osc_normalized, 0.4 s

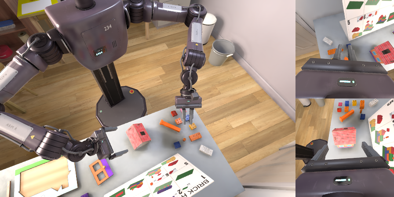R 483 -187 160, 10 70 -71, 99 -15 0, 110. L 617 112 193, 58 -40 -71, -61 -79 -5, 19. Base. Camera 707 -181 851, -40 29 -87, 61 79 -1

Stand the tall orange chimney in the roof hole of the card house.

[0.000, 0.000, 0.000, 0.000, 0.000, 0.000, -1.00, -0.159, -0.053, -0.116, 0.458, -0.177, -0.319, -0.02, 0.000, 0.000, 0.000]
